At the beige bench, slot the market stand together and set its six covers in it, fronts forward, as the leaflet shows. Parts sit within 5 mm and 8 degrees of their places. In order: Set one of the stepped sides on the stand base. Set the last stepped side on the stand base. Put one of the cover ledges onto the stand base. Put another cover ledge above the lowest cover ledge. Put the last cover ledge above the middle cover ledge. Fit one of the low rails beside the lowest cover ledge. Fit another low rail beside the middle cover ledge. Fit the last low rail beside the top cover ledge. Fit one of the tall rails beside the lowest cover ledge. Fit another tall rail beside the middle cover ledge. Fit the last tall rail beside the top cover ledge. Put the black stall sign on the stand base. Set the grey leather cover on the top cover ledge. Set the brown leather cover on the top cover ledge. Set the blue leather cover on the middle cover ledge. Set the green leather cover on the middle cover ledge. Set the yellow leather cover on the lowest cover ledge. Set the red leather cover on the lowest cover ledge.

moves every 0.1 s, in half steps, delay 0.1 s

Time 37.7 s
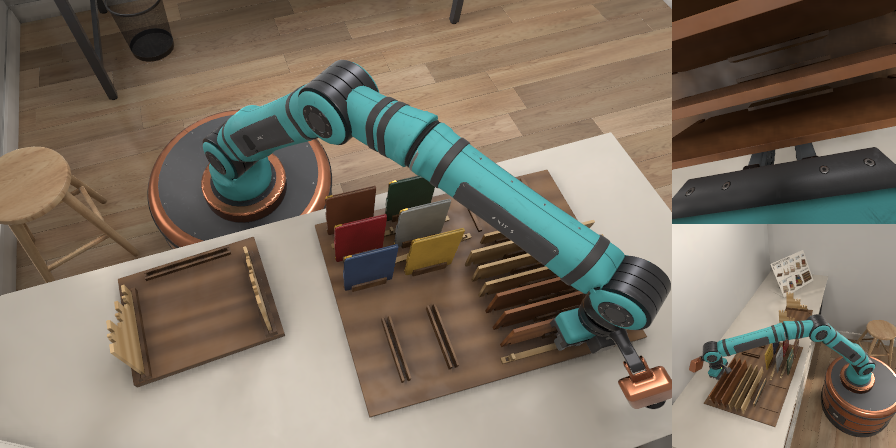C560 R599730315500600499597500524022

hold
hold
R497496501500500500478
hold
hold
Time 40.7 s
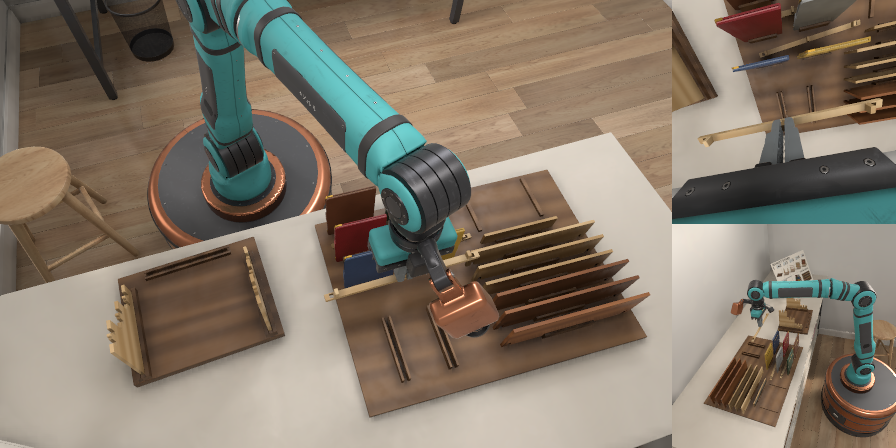C560 R518681329500600499596500528004

R351496526500498500500
R351496526500498500500
R353496527500496500500
R353498527
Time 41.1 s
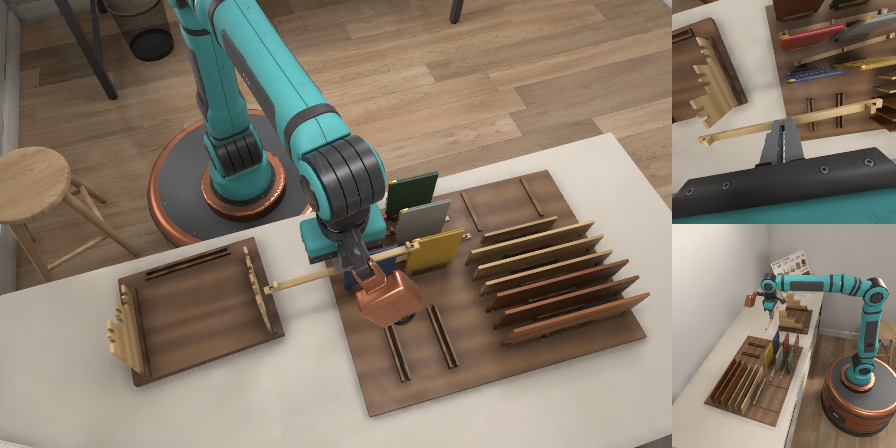C560 R494680333500600499596500529004

R353502527
R353506527499498502500
R353510527
R355516528499496502500
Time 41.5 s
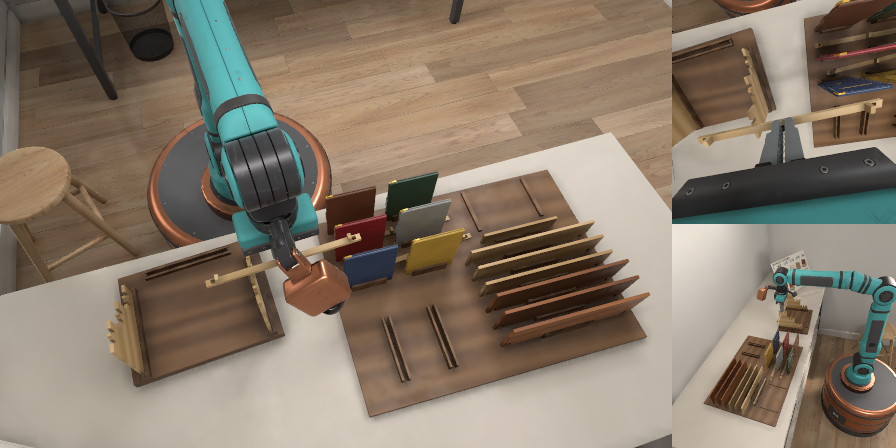C560 R468681337501600499595499531004

R355526528
R358536526
R363550524
R372564524
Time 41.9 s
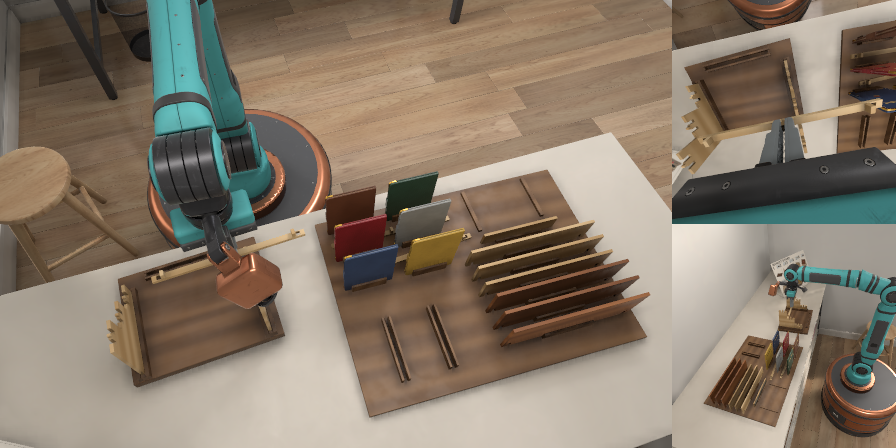C560 R448685341501600499595499532004

R386582521501498503500
R406602518
R432608513
R458602509
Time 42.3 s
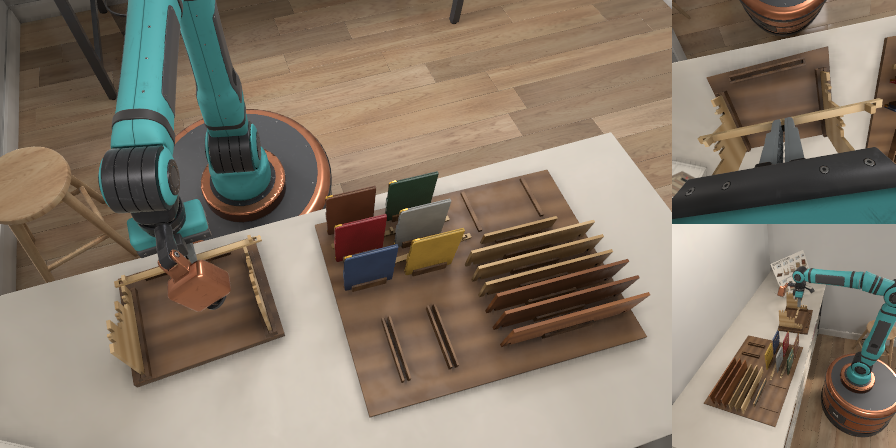C560 R428699344501600500594500533004

R479576504
R492544503
hold
hold
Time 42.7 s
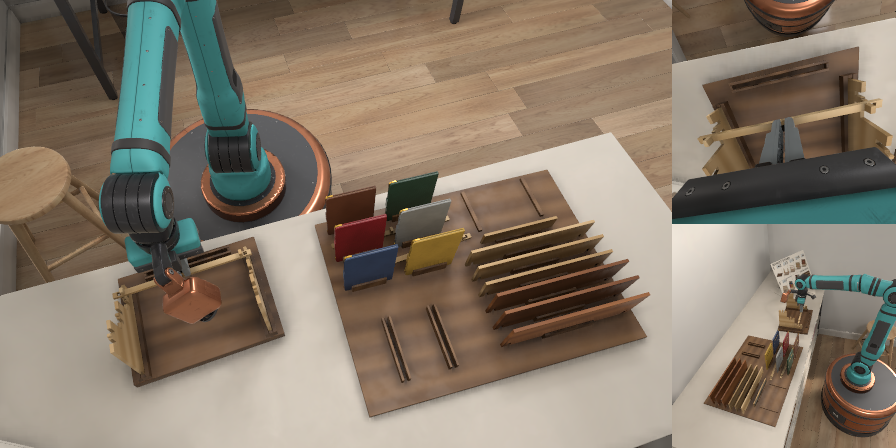C560 R424711345500600500594500533004

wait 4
R503498503
hold
hold
hold
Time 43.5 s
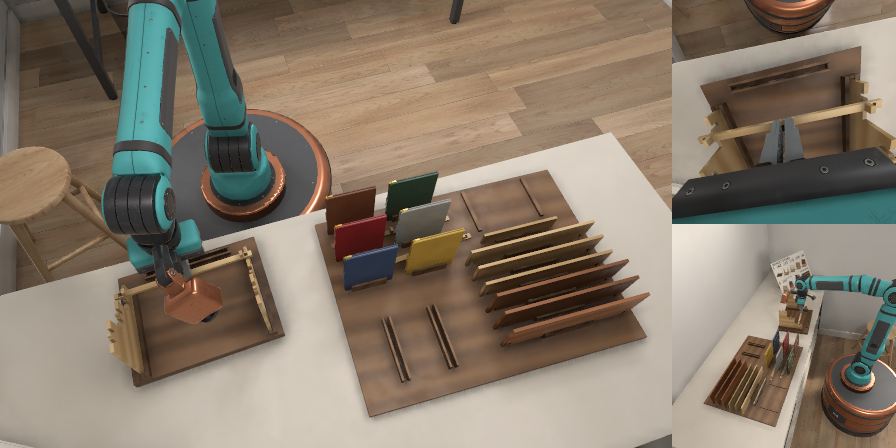C560 R424712345500600500594500533004

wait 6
R499500502
R500506500
R502510501498502499500
R502512501
R501512503
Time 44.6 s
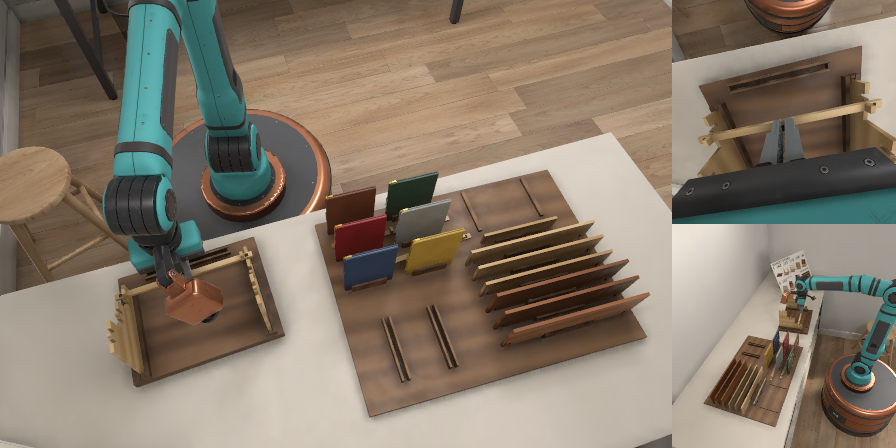C560 R424713345500600499594500533004

R501512503
R499498502500500500500
hold
hold
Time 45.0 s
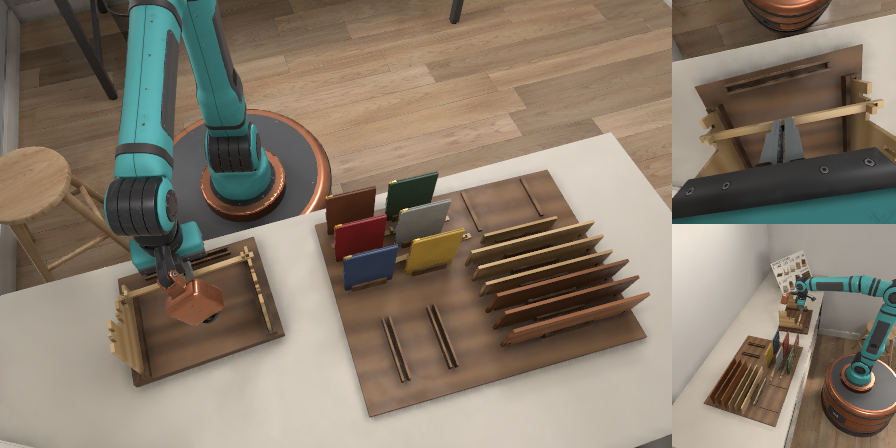C560 R425714345501600499595500533004

hold
hold
hold
R501492503
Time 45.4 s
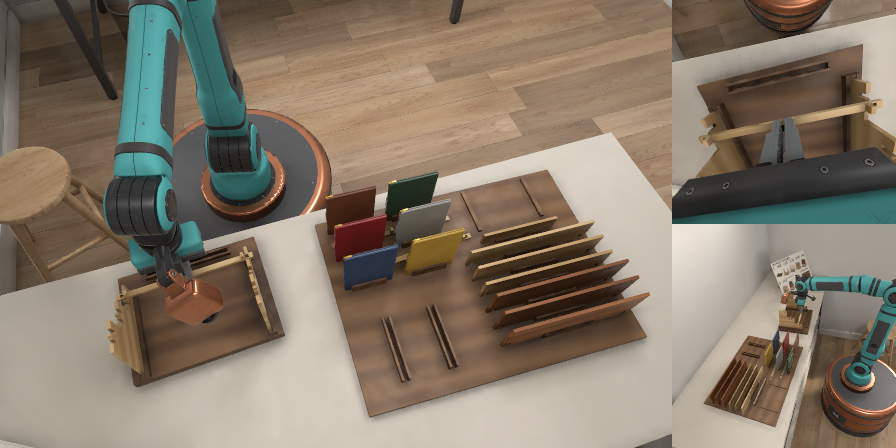C560 R425713345500600499594500533004

R501490503502500501500
R501490503
hold
hold
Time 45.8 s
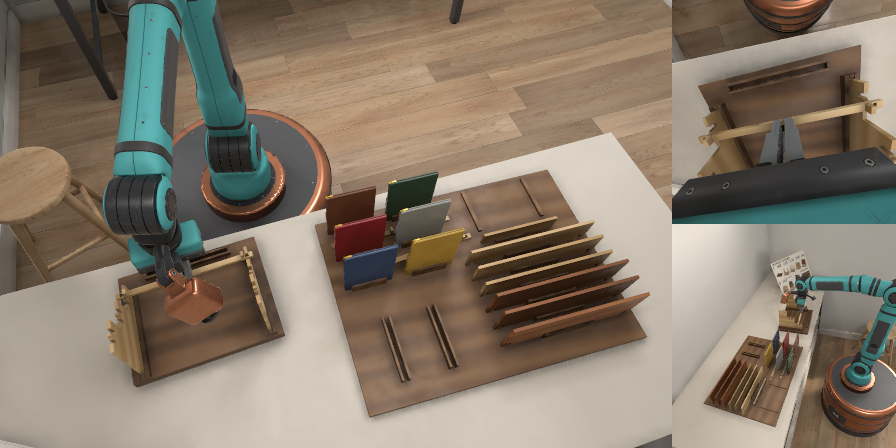C560 R425712345500600499594500533004

R499496502
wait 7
R501500503
R501504503
R501508503498500499500
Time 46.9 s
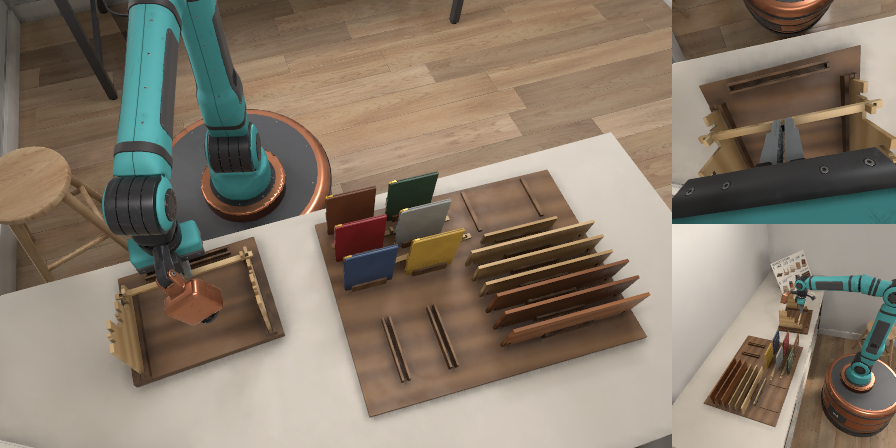C560 R425712345500600500594500533004

R499512502
R499512502
R499510502
hold
